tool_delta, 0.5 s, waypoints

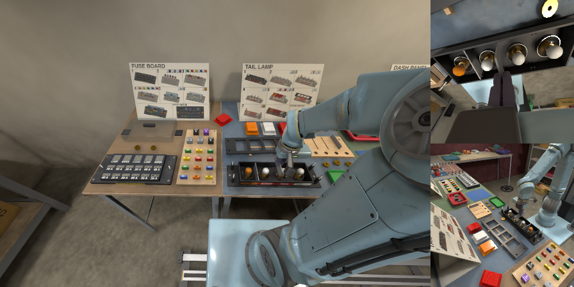R 241 471 314, 0 100 0, 100 0 -2, 2. Base. Camera 575, 0 76 66, 100 0 0

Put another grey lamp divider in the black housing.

R499498513500500500498 B500500500
